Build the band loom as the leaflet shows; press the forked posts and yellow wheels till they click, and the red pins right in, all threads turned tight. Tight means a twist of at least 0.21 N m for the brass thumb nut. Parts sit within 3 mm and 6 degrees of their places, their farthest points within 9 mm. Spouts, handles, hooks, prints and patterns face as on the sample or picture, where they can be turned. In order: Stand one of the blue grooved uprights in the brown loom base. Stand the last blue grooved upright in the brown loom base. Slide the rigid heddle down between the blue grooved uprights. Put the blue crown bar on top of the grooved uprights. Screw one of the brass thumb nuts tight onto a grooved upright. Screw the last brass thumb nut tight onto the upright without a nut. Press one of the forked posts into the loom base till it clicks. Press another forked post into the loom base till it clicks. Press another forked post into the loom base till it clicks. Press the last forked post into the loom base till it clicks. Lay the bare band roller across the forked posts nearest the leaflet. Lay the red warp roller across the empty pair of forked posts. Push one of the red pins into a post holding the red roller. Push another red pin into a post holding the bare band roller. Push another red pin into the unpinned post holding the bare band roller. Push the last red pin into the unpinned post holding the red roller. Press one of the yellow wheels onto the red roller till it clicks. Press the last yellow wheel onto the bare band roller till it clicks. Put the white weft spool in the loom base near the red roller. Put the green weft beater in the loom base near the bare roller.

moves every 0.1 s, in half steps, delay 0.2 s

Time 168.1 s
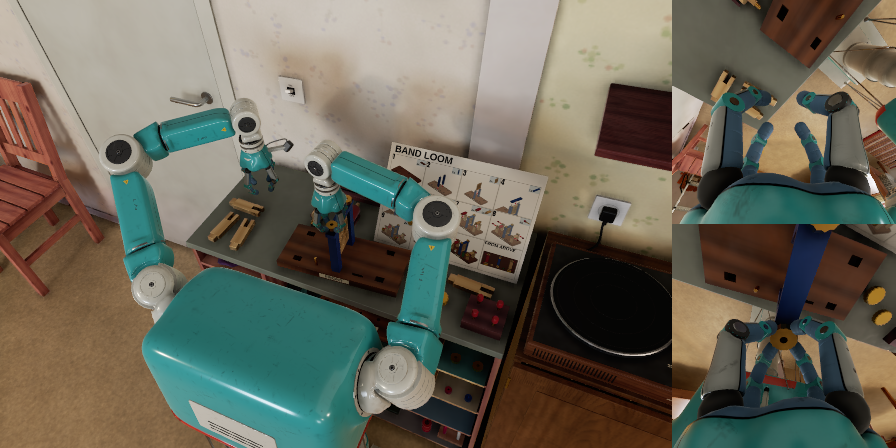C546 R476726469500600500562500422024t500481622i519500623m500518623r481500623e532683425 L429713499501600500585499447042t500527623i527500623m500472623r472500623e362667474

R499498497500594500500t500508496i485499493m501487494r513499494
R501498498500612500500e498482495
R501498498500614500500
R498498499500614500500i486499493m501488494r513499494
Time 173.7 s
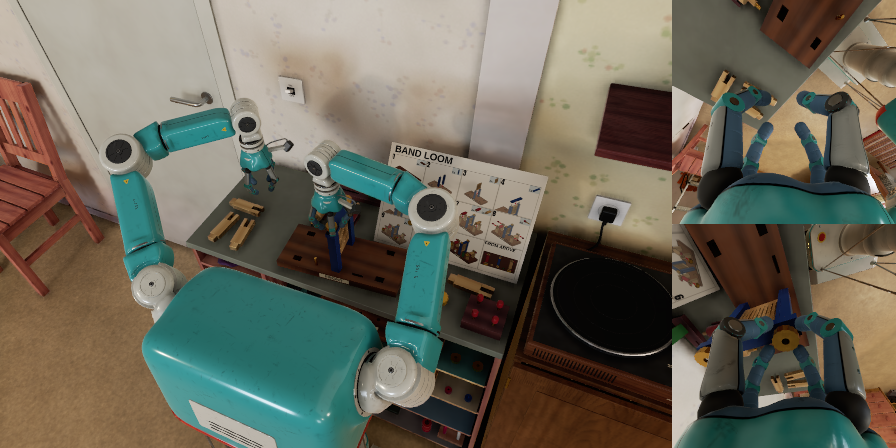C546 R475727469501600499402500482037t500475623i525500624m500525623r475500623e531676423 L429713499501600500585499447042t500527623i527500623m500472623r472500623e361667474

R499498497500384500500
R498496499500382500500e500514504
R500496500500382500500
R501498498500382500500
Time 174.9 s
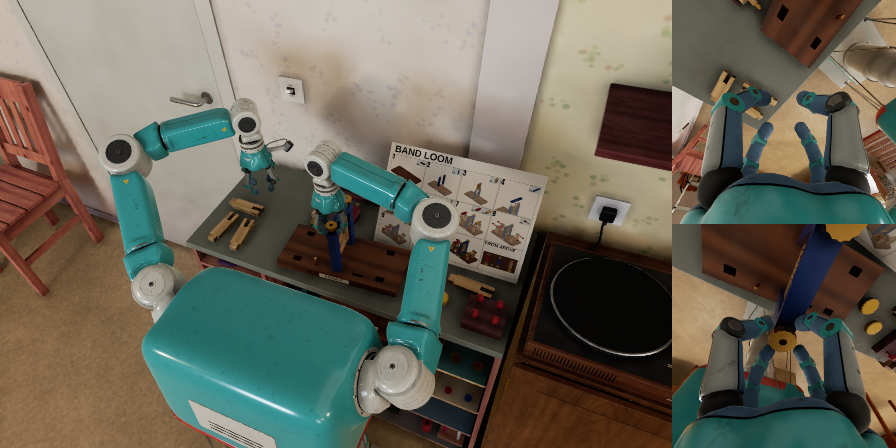C546 R475727469500600499571500430037t500475623i525500624m500525623r475500623e532686426 L429713499501600500585499447042t500527623i527500623m500472623r472500623e361667474

Rt500505500i495500500m500496500r504500500
Ri494500500m500495500r505500500
R498498499500502500500t500505500r505500500
R498498499500508500500t500505500i494500500m500495500r505500500
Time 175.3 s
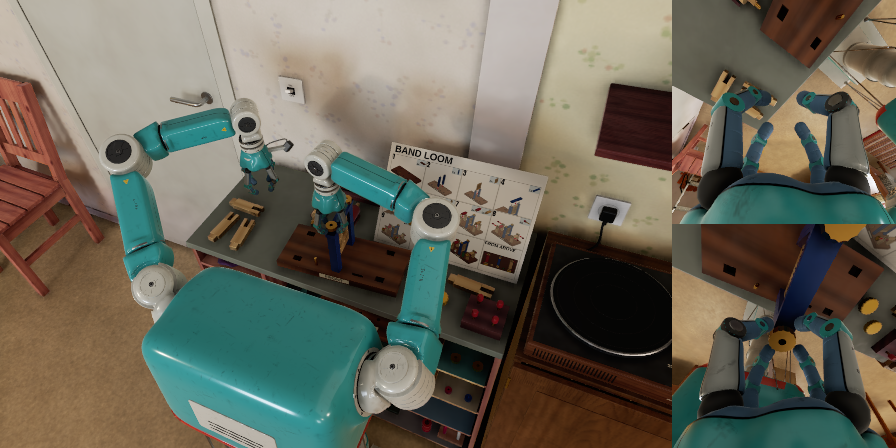C546 R476727469500600499571499430033t500477623i523500624m500524623r476500623e532686426 L429713499501600500585499447042t500527623i527500623m500472623r472500623e361667474

R499498497500520500500t500503500m500495500r501500500e501490496
R499498497500556500500t500502499i497500499m500498499r503500499
R499498497500592500500t500505497i492500496m500493497r509500496
R499498497500610500500t500508496i490500495m500491495r512500495
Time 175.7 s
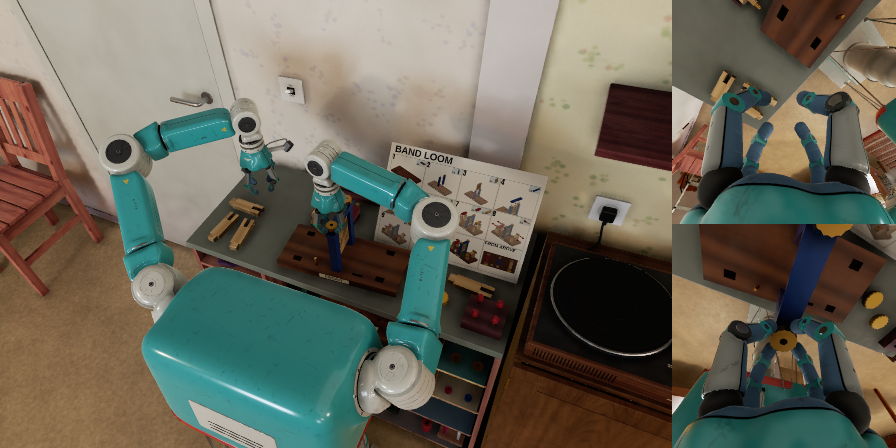C546 R475727469500600499562499421027t500480624i519500624m500520624r478500624e532685426 L429713499501600500585499447042t500527623i527500623m500472623r472500623e361667474

R501498498500616500500t500507497r511500495e500482494
R501496498500616500500r510500496
R499496497500616500500
R498496499500616500500e499482493
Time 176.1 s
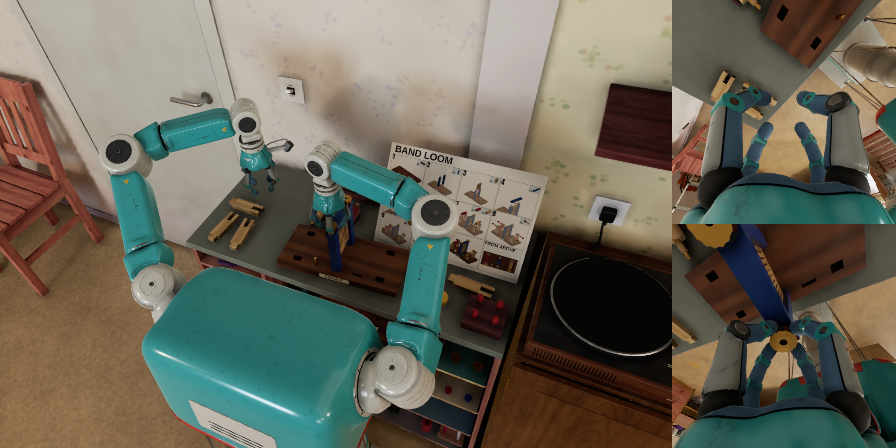C546 R475727469500600499495499400025t500481623i518500623m500519623r480500623e532682425 L429713499501600500585499447042t500527623i527500623m500472623r472500623e362667474

R498496499500614500500
R498496499500614500500
R499496497500616500500e497480492
R501496498500616500500
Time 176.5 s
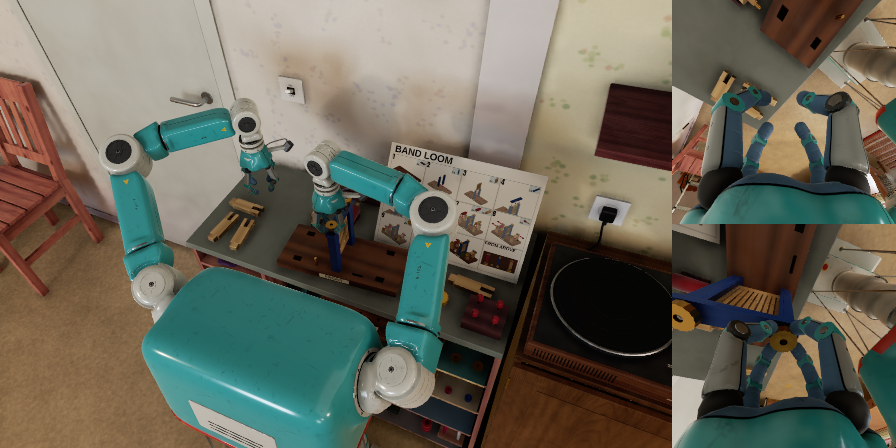C546 R475727469500600499415500448025t500481623i518500623m500519623r480500623e531679424 L429713499501600500585499447042t500527623i527500623m500472623r472500623e362667474

R499496497500614500500
R498496499500616500500e495478491
R500496500500616500500
R499496497500616500500
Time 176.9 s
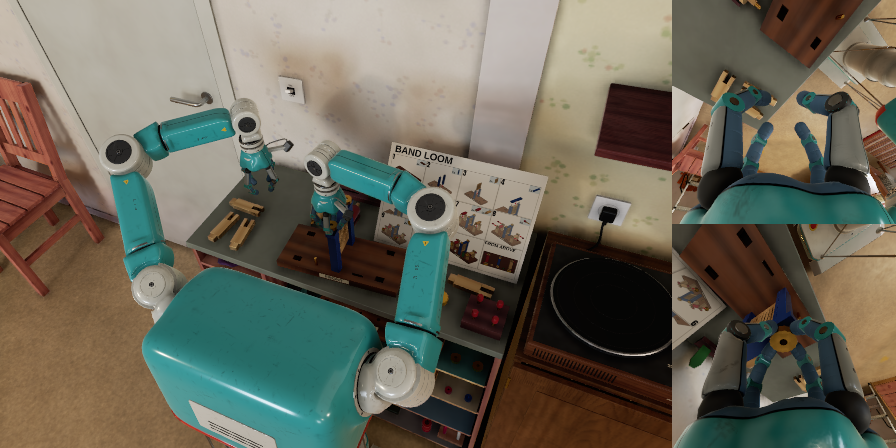C546 R475727469500600499405500531025t500481623i518500623m500519623r480500623e531675422 L429713499501600500585499447042t500527623i527500623m500472623r472500623e362667474

R499498497500616500500e491476490
R501498498500614500500
R499496497501614498500e487474489
R499498497500616500500
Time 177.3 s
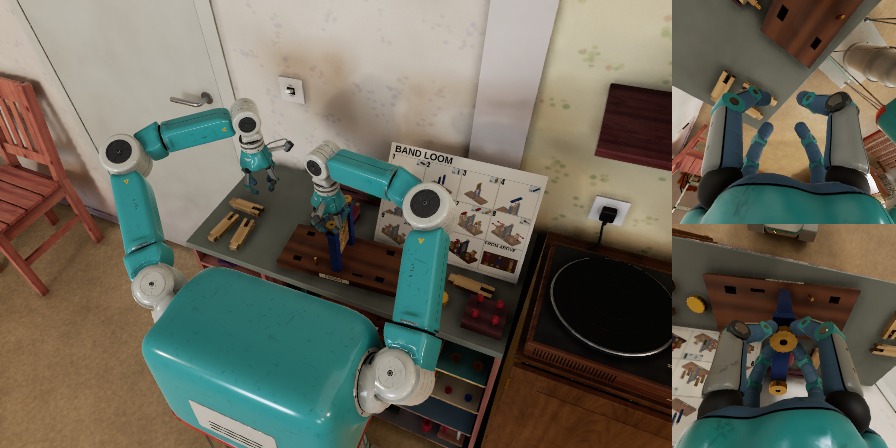C546 R475727469500600499462501593025t500481623i518500623m500519623r480500623e529670420 L429713499501600500585499447042t500527623i527500623m500472623r472500623e362667474

R498498499502616501500e486474488
R501496498500614500500
R499498497500614500500
R499498497500616500500e479472487
